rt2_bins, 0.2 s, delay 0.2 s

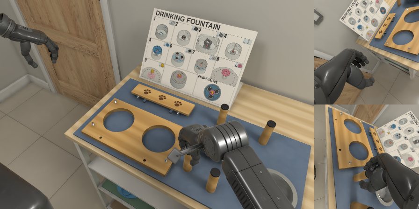R 424 -212 93, 0 0 -100, 64 77 0, 34, tips 15 22 124, 21 71 126, 4 71 125, -12 72 122, -28 75 109. L 440 350 215, -1 0 -100, -87 50 0, 46, tips 15 -16 124, 21 -77 125, 4 -78 125, -12 -78 122, -27 -80 109. Base. Camera 64 -334 681, 59 37 -71, 51 -86 -2

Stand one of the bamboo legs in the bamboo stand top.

0 128 128 128 128 128 128 199 128 129 128 128 125 128 128 125 128 128 125 128 128 126 128 128 128 128 128 128 128 132 128 128 128 128 128 128 128 128 128 128 128 128 128 128 128 128 128 128
